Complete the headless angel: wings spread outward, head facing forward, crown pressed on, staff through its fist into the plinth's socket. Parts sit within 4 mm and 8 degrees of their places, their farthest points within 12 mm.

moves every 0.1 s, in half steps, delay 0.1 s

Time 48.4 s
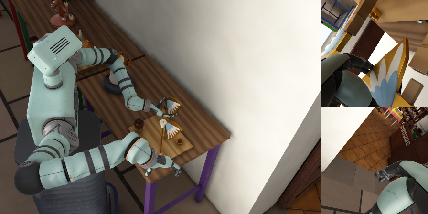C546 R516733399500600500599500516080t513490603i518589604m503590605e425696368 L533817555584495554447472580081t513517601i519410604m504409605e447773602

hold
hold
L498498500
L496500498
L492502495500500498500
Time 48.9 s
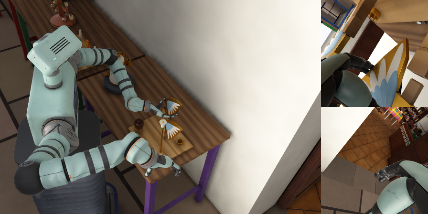C546 R516733399500600500599500516080t513490603i518589604m503590605e425696368 L532818555584495554447472580081t513517601i519410604m504409605e447774601

L492502497
L494500498
L496502500
L498504500
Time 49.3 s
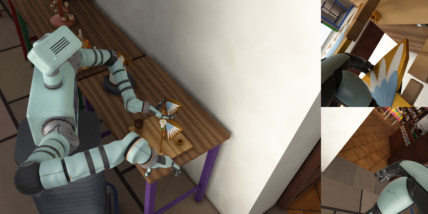C546 R516733399500600500599500516080t513490603i518589604m503590605e425696368 L531819554584495554447473580081t513517601i519410604m504409605e446775601

L498506502
L498506502t499488503i498512503
L498508502
L498508500
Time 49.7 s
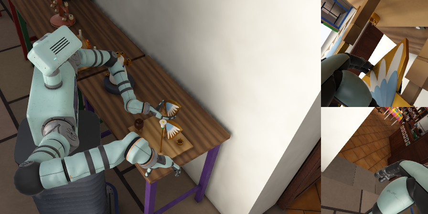C546 R516733399500600500599500516080t513490603i518589604m503590605e425696368 L532821554584495554447473580081t513517601i518410603m504409605e446776600

L498508500
L498508502
L498508502
L498508500
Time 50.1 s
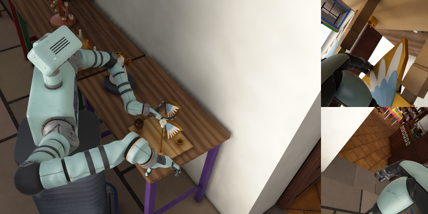C546 R516733399500600500599500516080t513490603i518589604m503590605e425696368 L532823555584495554447473580081t513516601i517410603m504409605e446777599

L498508500
L498508502
hold
hold
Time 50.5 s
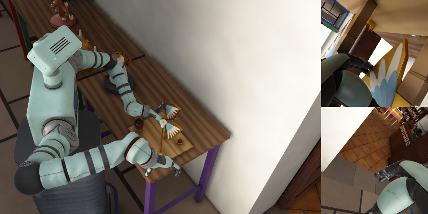C546 R516733399500600500599500516080t513490603i518589604m503590605e425696368 L532825554584495554447473580081t513516601i517410603m504409605e446779598

hold
Lt499494502i500506502m500505501
Lt500501500i500501500m500500501
Lt500501499i500499499m500499499
Lt500501499i500498499m500499499
Lt500501498m500498498
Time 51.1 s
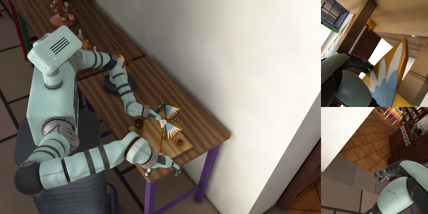C546 R516733399500600500599500516080t513490603i518589604m503590605e425696368 L532825554584495554447473580081t514518600i518409603m504407605e446779598

Lt499502498i500497498m500497498
Lt499506496i500492495m500490493
Lt497504497i500492495m500492494
Lt500502498
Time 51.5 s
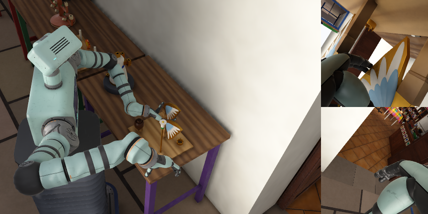C546 R516733399500600500599500516080t513490603i518589604m503590605e425696368 L532825554584495554447473580081t513521598i518405600m504403602e446779598

Lm500499499
hold
hold
L498498502500502498500
L496498502500506498500
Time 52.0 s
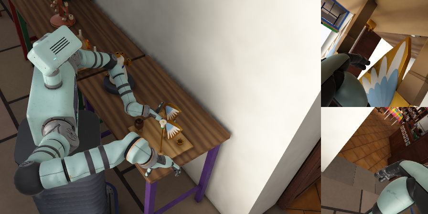C546 R516733399500600500599500516080t513490603i518589604m503590605e425696368 L532825554584495554447473580081t513523596i518399597m504398598e446779598

L492496503498510498500
L487492509498512500500
L485486511498510502500
L481482510498508504500
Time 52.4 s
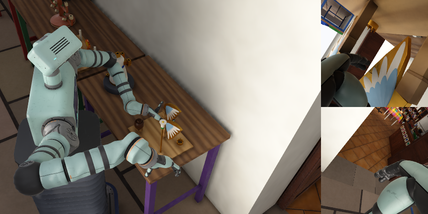C546 R516733399500600500599500516080t513490603i518589604m503590605e425696368 L530825555588494548452474584081t513523596i518399597m504398598e445777601

L477478510498506504500e492472523
L473474508498504506500
L471470506497502508500
L472466504499500510500
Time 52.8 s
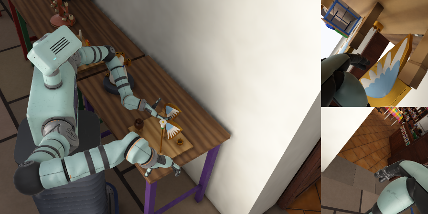C546 R516733399500600500599500516080t513490603i518589604m503590605e425696368 L526821557590499544457474586081t513523596i518399597m504398598e442771606

L472464504499500510500
L472462504499502510500
L478470502499502508500
L490484501
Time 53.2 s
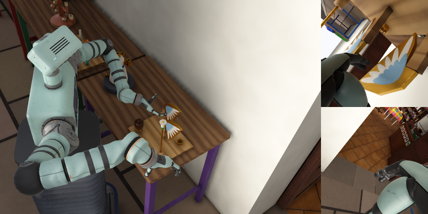C546 R516733399500600500599500516080t513490603i518589604m503590605e425696368 L520814558590506543460471587081t513523596i518399597m504398598e439763612

hold
hold
L498498500
Li500501500
Lt500497502i501503502m500502501
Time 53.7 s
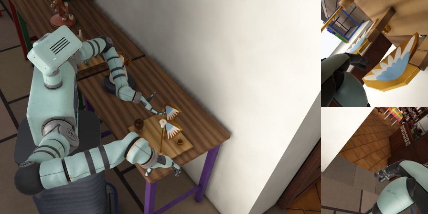C546 R516733399500600500599500516080t513490603i518589604m503590605e425697368 L519812558590508543461470587081t513523596i518399597m504398598e439762613

Lt501494505i501507505m501506504
Lt500490507i502511507m501510506
Lt500490506m501510506
Lm501507504
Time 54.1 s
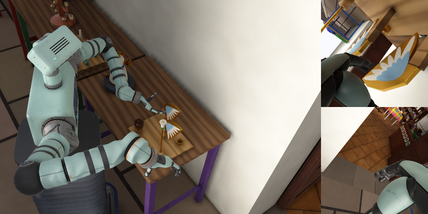C546 R516733399500600500599500516080t513490603i518589604m503590605e425696368 L519812558590508543461470587081t513516601i520406602m505405603e439762613

hold
hold
hold
L498496504494504501500t500494501i500505501m500506500
L497496508488506505500t500489501i500511501m500512500
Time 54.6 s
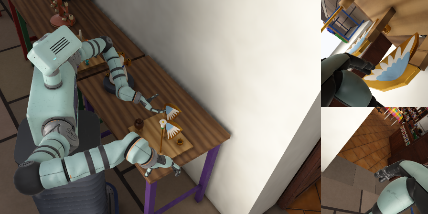C546 R516733399500600500599500516080t513490603i518589604m503590605e425696368 L519812558590508543461470587081t513510603i520411604m505410605e439762613

L497494512481508508500t500485501i500513501m500512500
L497494514473508510500t499487500i500512500m500512500e485474515
L499492516469506511500t499488500i500511500m500512500
L499488516467502513500t500487500i500511500m500512500
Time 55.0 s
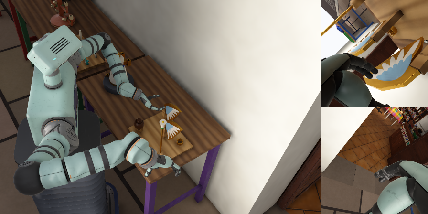C546 R516733399500600500599500516080t513490603i518589604m503590605e425696368 L518812559591518536467481593060t513496605i520425606m505423605e436758615

L499488514467500515500t500494500i500510500m500511500
L501488514466498517500t500495500i500505500m500505500
L501488512468496519500t500497500i500504500m500504500
L501488512470494520500t500501500i500501500m500501500
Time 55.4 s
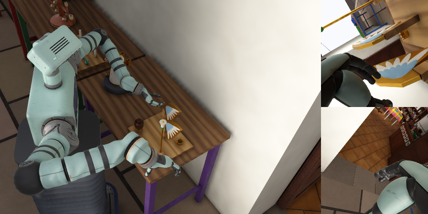C546 R516733399500600500599500516080t513490603i518589604m503590605e425696368 L519811562588538529468502595038t513486605i520436606m505436605e432754618

L503488512472492522500t500495499i500504499m500504499
L503488510474490522500t500499500i500501500m500501500
L503488508476488522500t500495499i500503499m500503499
L503488508478484524500t500500501i500499500m500499500
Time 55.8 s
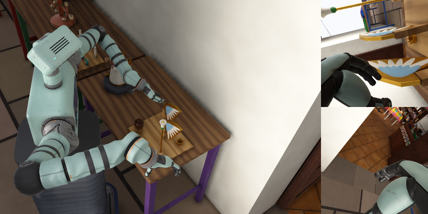C546 R516733399500600500599500516080t513490603i518589604m503590605e425696368 L519810565579557523461516591032t513483604i520439605m505439605e430750619

L505488506480482524500
L506490504482480525500t500501500
L506490504484476523500
L506488502486474523500e531462489
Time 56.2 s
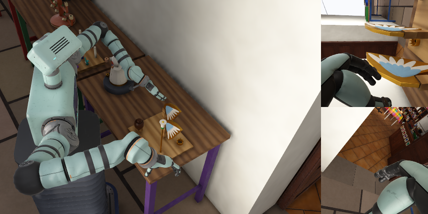C546 R516733399500600500599500516080t513490603i518589604m503590605e425696368 L520808566563574523446522581032t513483605i520439605m505438605e434743619

L506488502486474523500
L506486500486472521500
L504488500488472519500
L504492500488470519500
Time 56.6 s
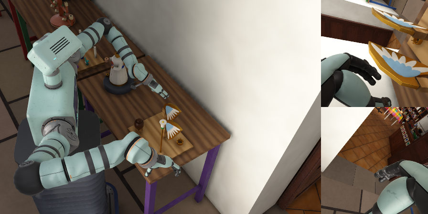C546 R516733399500600500599500516080t513490603i518589604m503590605e425696368 L522807567545586525427519566032t513483604i520439605m505438605e440736616

L504494500489468517500
L502496500489468515500
L500498500487468513500
L498498498485468511500
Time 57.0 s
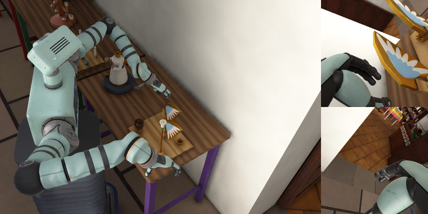C546 R516733399500600500599500516080t513490603i518589604m503590605e425696368 L522806567527593525412513545032t513483604i520439605m505438605e445733614

L498498500485468509500e515496491
L500498500485468507500
L502496500486468505500
L502496500484468505500
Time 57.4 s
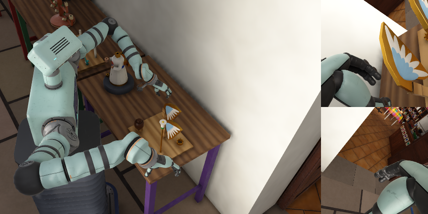C546 R516733399500600500599500516080t513490603i518589604m503590605e425697368 L522807566514597519403510521032t513483604i520439605m505438605e448733612

L502498500484468505500
L502498500484468503500
L502498500482468502500
L504498502482468502500
